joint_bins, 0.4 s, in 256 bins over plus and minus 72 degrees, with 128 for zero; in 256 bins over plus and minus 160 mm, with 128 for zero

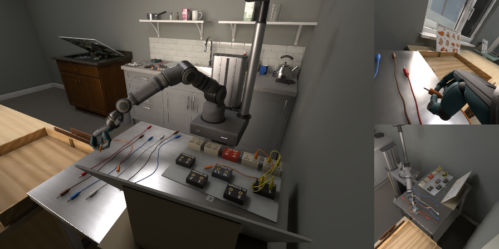R joints 18 49 -20 71 39 21 7, 626 -295 133, 34 23 -91, 56 -83 0, 1, tips 15 28 90, 16 47 91, 6 37 53. Torso joints 547. Base. Camera 1021 322 621, -78 -40 -49, -47 88 1

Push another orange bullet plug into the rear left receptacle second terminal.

130 116 129 127 125 142 123 0 128 128 128 128 128 128 128 129 127 128 128 128 128
